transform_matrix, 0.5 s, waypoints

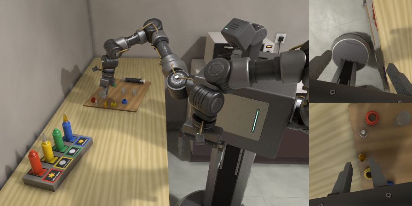R 22 -743 90, 9 -20 -98, -93 -36 -1, 33. L 383 -45 214, 0 0 -100, 0 -100 0, 110. Base. Camera 966 117 742, -76 -43 -49, -50 87 1
right matrix: 0.355 -0.931 0.087 0.022 -0.910 -0.365 -0.198 -0.743 0.216 -0.009 -0.976 0.090; gripper: 0.033
left matrix: 1.000 0.000 0.000 0.383 0.000 -1.000 0.000 -0.045 0.000 0.000 -1.000 0.214; gripper: 0.110
base: 0.000 0.000 0.000

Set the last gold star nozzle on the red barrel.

right matrix: 0.355 -0.931 0.081 0.022 -0.909 -0.364 -0.205 -0.745 0.220 -0.001 -0.975 0.027
left matrix: 1.000 0.000 0.000 0.384 0.000 -1.000 0.000 -0.045 0.000 0.000 -1.000 0.214
